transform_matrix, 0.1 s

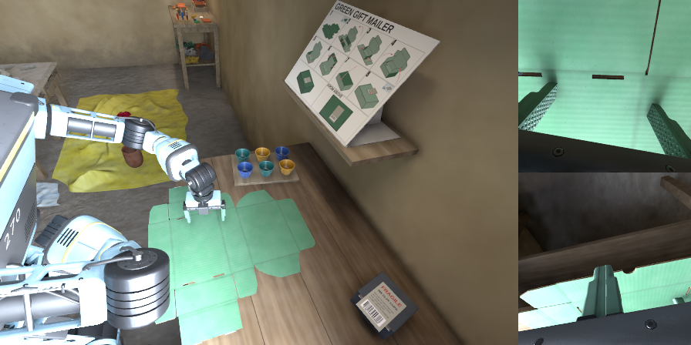R 272 -72 830, 39 0 -92, -1 100 0, 0. L 525 54 795, 0 -1 -100, 98 -20 0, 109. Base. Camera 494 -507 1553, 26 67 -69, 95 -31 6
right matrix: -0.921 -0.010 0.390 0.272 -0.009 1.000 0.005 -0.072 -0.390 0.001 -0.921 0.830; gripper: 0.000
left matrix: 0.198 0.980 -0.001 0.525 0.980 -0.198 -0.008 0.054 -0.008 0.001 -1.000 0.795; gripper: 0.109
base: 0.000 0.000 0.000

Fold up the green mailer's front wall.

right matrix: -0.921 -0.010 0.389 0.273 -0.009 1.000 0.004 -0.072 -0.389 0.001 -0.921 0.829
left matrix: 0.201 0.979 -0.012 0.520 0.980 -0.201 -0.001 0.057 -0.004 -0.012 -1.000 0.779; gripper: 0.110
